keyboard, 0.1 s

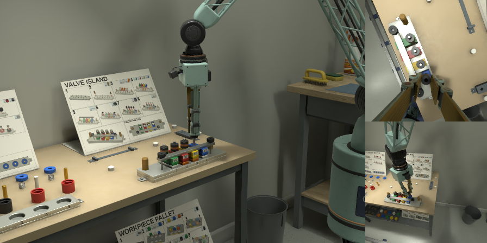R 31 497 1599, 0 100 0, -18 0 98, 28. Base. Camera 621, -1 28 96, 100 2 0

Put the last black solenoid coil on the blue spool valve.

> f3 x28
